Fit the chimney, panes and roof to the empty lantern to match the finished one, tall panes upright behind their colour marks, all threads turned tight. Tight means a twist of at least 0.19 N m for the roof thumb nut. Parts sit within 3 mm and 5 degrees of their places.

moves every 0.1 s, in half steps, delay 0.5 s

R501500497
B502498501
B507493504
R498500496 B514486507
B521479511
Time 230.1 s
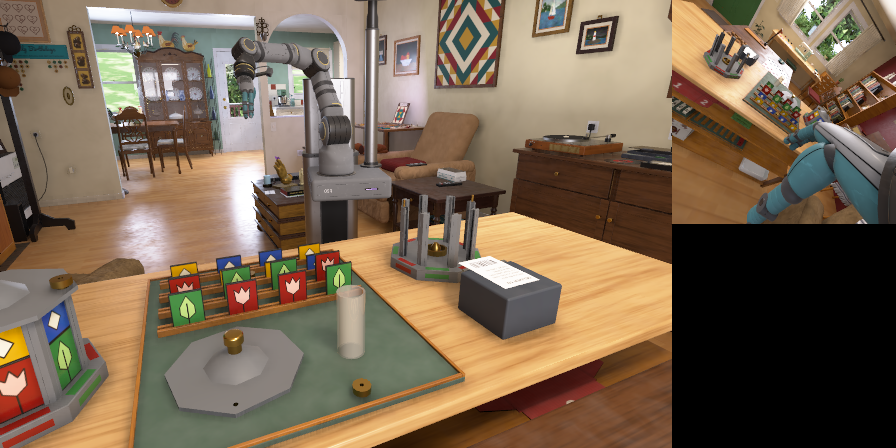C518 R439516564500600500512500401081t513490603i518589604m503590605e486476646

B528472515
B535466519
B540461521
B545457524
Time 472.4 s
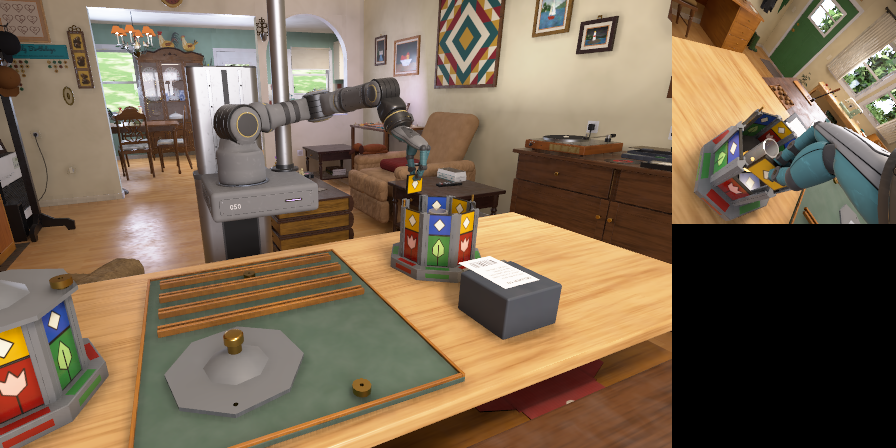C518 R550548478501600497555498416001t513531605i517543606m503545605e490511564

Rt503514494i500492497
hold
R499498498
R499490498
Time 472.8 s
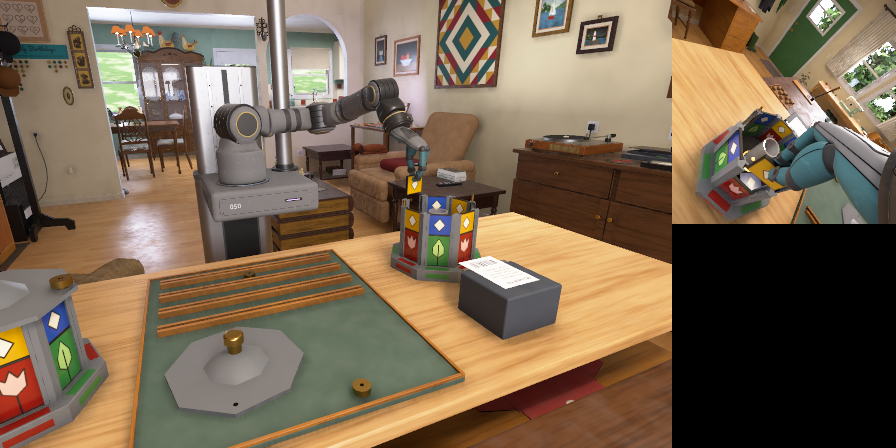C518 R550548477502600498554498416001t513531605i517543606m503545605e492520563

R499478498500498500500
R499458498500496500500
R499438498500494500500
R498424496500492500500
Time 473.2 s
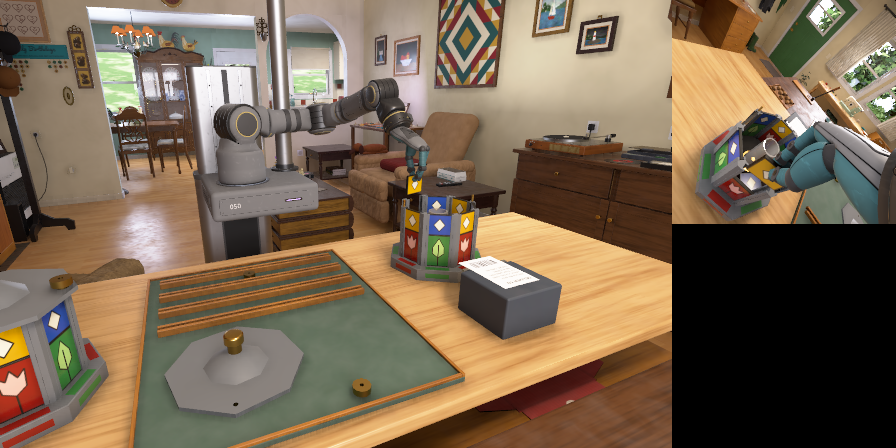C518 R550548477502600498554498416001t513531604i518543606m503545605e492520563

R498420496500490500500
R498432496
R498448496500494500500
R497468499
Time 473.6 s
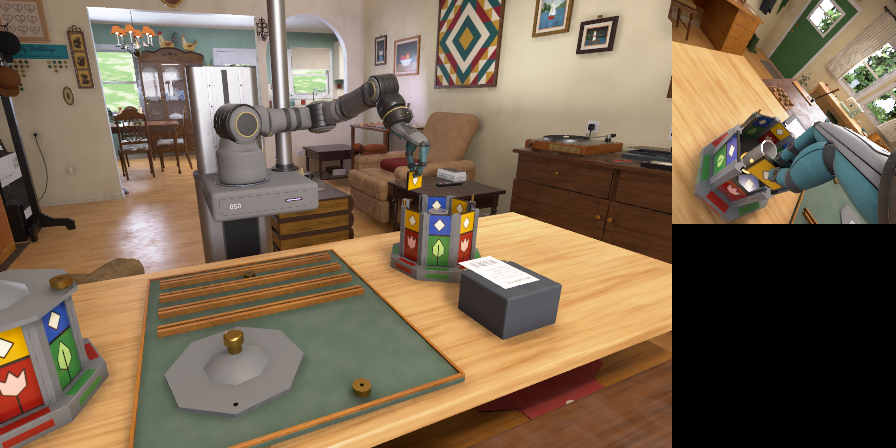C518 R550545478502600499555498417001t513531604i519542606m503545605e492519563

hold
hold
hold
hold
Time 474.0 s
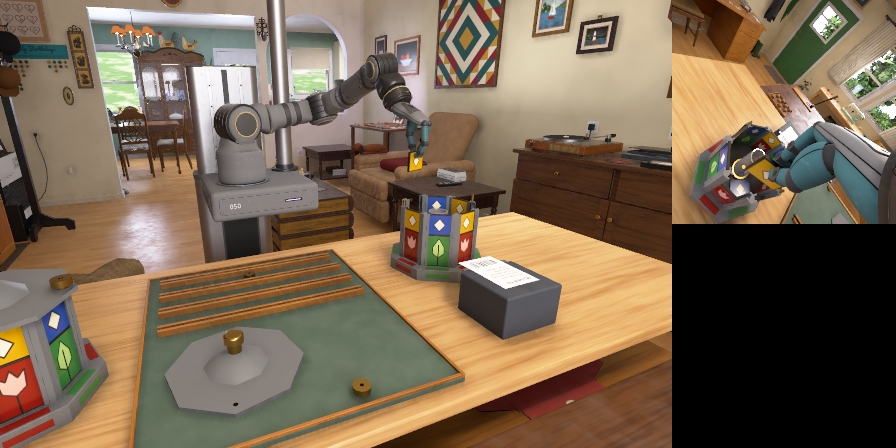C518 R550533477502600499559498419001t513531604i519542606m503545605e493512561

R499508498500502500500
R501518497500506500500
R501528497498508501500
R500530496497510499500
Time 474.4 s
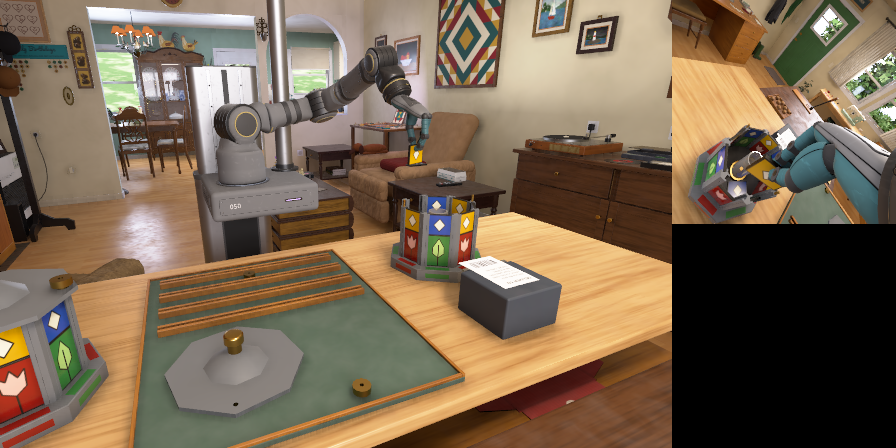C518 R550531477502600498560498420001t513531604i518542606m503545605e493510560

R498526496e503530501
R499520498500506500500e503534501
hold
hold
hold
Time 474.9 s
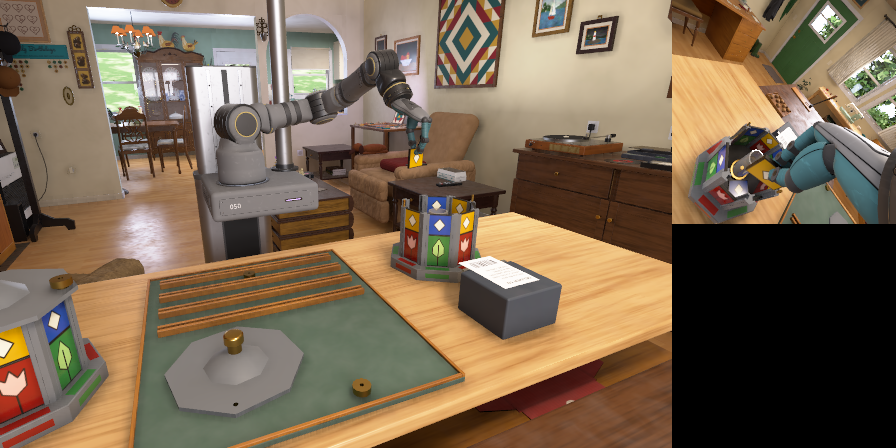C518 R550533477502600498557497418001t513531604i518542606m503545605e493512561

hold
hold
R498494496500498500500
R498490496500496500500
